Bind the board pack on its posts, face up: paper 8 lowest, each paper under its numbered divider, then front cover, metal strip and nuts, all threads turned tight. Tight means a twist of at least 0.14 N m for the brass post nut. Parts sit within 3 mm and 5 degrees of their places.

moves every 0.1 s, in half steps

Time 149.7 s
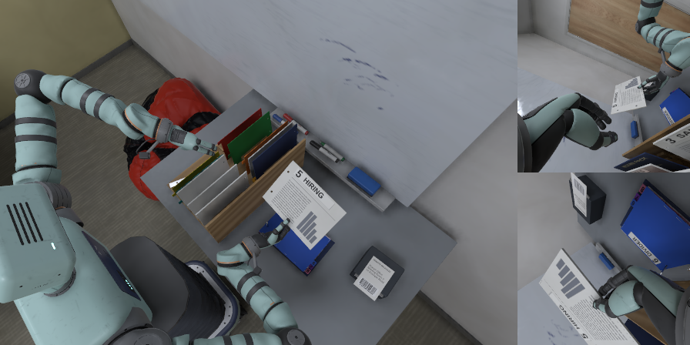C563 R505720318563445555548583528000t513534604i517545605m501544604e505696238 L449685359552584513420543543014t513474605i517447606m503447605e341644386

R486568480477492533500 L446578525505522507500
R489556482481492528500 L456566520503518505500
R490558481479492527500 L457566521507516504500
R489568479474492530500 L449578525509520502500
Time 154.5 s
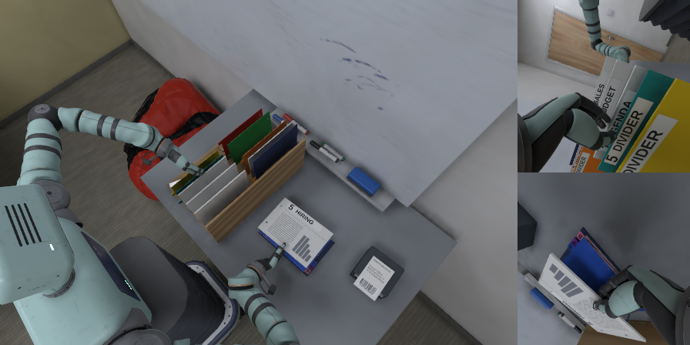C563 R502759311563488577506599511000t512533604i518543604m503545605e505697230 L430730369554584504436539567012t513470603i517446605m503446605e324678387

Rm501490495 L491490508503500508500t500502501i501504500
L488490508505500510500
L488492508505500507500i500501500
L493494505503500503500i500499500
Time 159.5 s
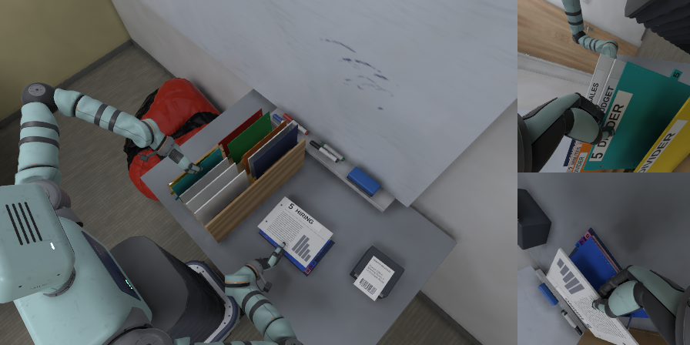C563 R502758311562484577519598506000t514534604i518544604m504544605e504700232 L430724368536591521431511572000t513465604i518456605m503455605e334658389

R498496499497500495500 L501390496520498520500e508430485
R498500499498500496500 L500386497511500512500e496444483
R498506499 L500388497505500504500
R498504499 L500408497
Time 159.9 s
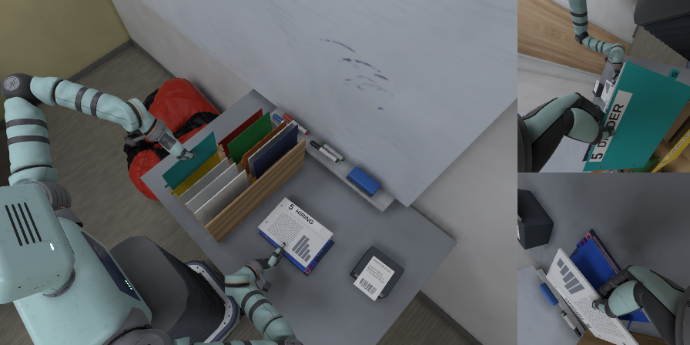C563 R502759311561483577521598504000t514534604i518544604m504544605e504701233 L430702368529591528430500572000t513465604i518456605m503455605e332644385

R498502499 L500434497
Rt503530483 L498464499
R500500500 L498486499
R497500500
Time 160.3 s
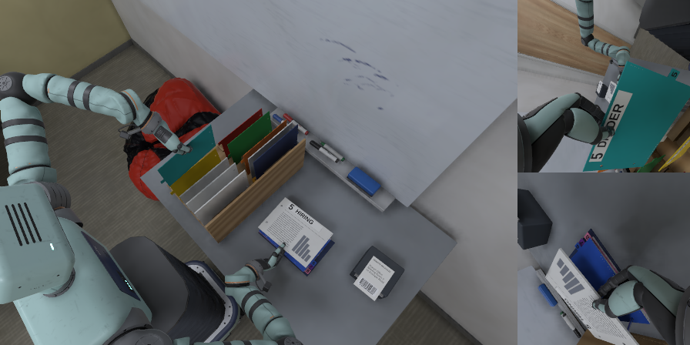C563 R502760311561483577521598504000t513534604i518544604m504544605e503701233 L430693368529591528430500572000t513465604i518456605m503455605e331642384

R496500499
R497500497
R498500496
R501500496
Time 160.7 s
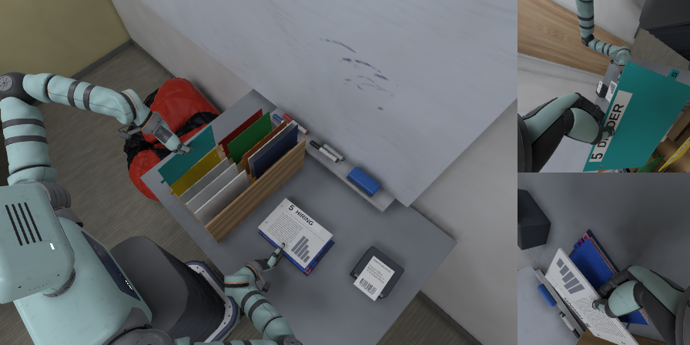C563 R501761311561483577521598504000t513534604i518544604m504544605e503702233 L430694368529591528430500572000t513465604i518456605m503455605e331642384

R504500498
R502500501
R499500502
hold
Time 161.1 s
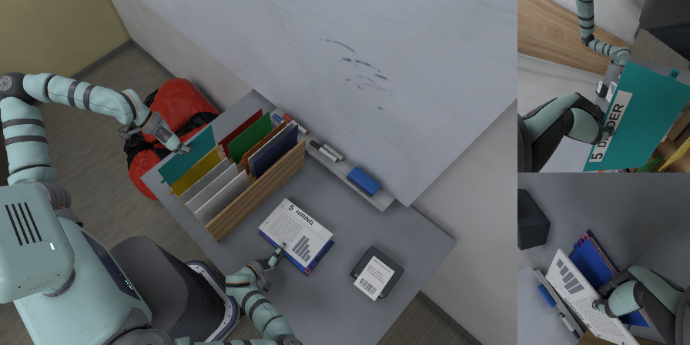C563 R502762311561483577521598504000t513534604i518544604m504544605e503702233 L430694368529591528430500572000t513465604i518456605m503455605e331642384

R497498497
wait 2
R498498499
hold
L503496497
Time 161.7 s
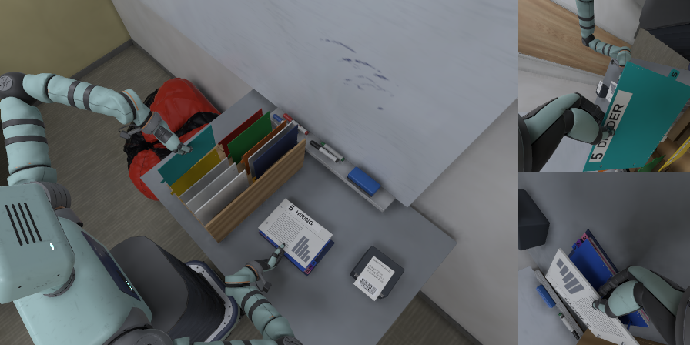C563 R502762311561483577521598504000t513534604i518544604m504544605e503703233 L430694368529591528430500572000t513465604i518456605m503455605e331642384

R500500497 L516480490497496497500
R500504497500502500500 L534456485494490495500
R498502499 L558430476491480492500
R497500500498500499500 L578410465489474488500
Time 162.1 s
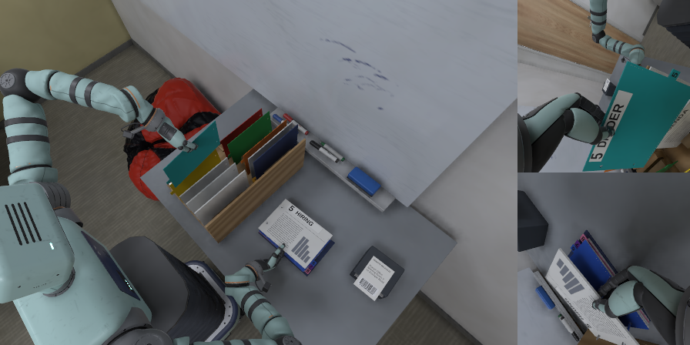C563 R501763311562483577521598504000t513534604i518544604m504544605e503704234 L438685366530592526425506565000t513465604i518456605m503455605e337639384

R498500499 L588402460486472485500e573446484
R500500497497500500500 L592402458486470483500e572440475
R497500500473508506500e505484525 L592402458489470482500e576440465
R495500503447518512500 L592402458489470482500e577442458
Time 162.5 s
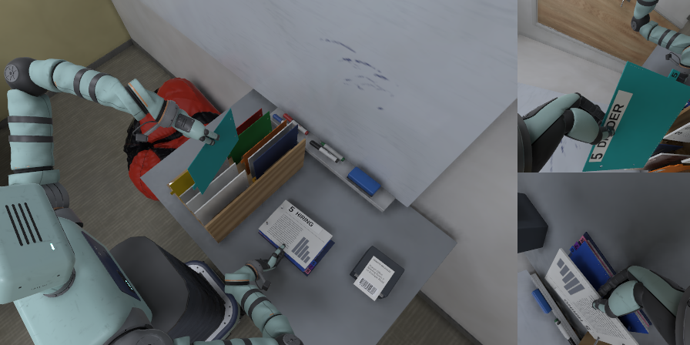C563 R502764311563487577521598499000t513534604i518545604m504544605e503702236 L456667358534591525414519548000t513465604i518456605m503455605e354626378

R495504503443518522500 L594404460489470479500e576444450
R495504503455514530500 L594406460490468478500
R497502503464512535500 L596408457493468478500
R499500502470512540500 L598408455494468476500
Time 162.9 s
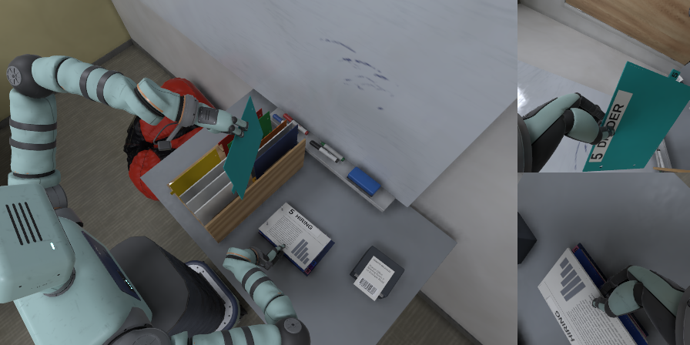C563 R501767312569531565497591459000t515535603i518547605m504544605e505696244 L480644348541587526409536522000t513465604i518456605m503455605e371614365

R502498501476512543500t501528484i498479489 L599412457494468476500
R503498503483510544500t500522488i499482492m500493496 L598416458497468476500
R503496503489506540500t500509496i499493497m500497498 L578432465497472479500e575490414
R502494501492504533500t501499500i501500499m500499499 L555452474499480483500e555498434
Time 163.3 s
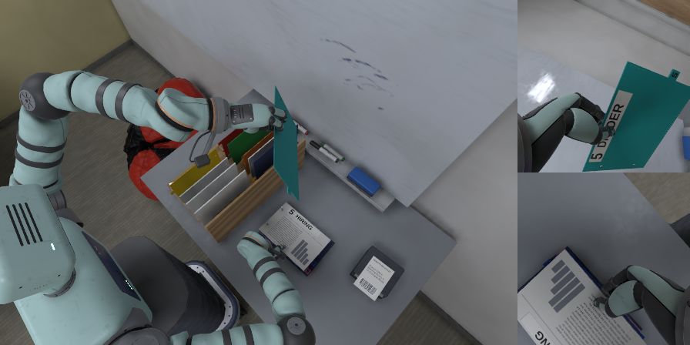C563 R501768312558560555467579448000t513537603i516548606m503546606e506689244 L501627339547582533413550500000t513465604i518456605m503455605e389609346

R499494502498502527500t502498501i501500500m501499499 L526472488501490490500
R497494497502502523500t501497501i501501500m501499499 L504488501501496496500
R491496492t501497500i500501500m500500499
R486498485502500501500t500495500i500503499m500503499
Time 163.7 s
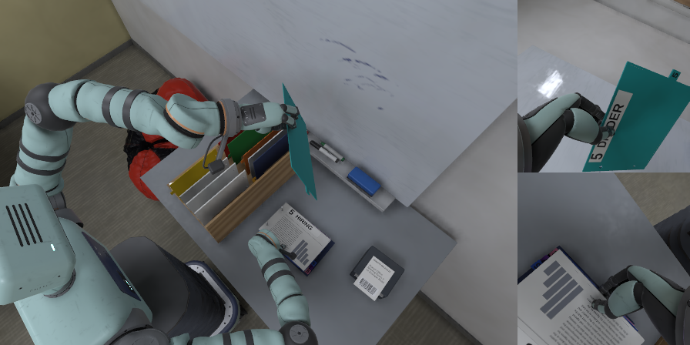C563 R501768311549569554454573449004t514533604i518550606m504548606e507687241 L505624338548580535415553496000t513465604i518456605m503455605e393609341

R480500477507500495500t499495500i500504499m500504498
R476498473512500489500i500501500m500503499
R479490476515500486500t499493501i500505501m500507500
R483484480516500485500m500505501 Li499508496m500506496
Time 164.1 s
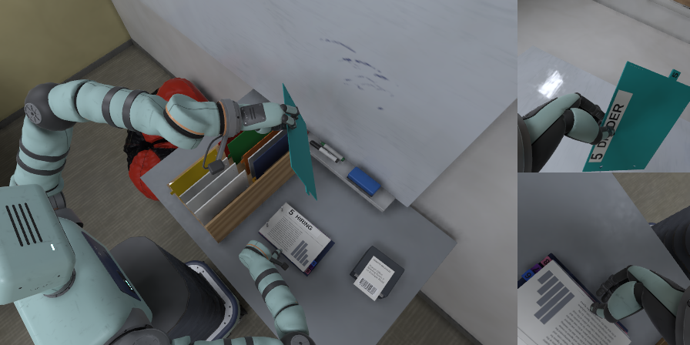C563 R497768306553561559459579455014t514527604i518553605m503553605e507688235 L505624337548580535415553496000t513465604i518456605m503455605e393609341

R484476478523500480500i500503500
R481472476525498477500
R483472477524500479500
R485478481519500482500
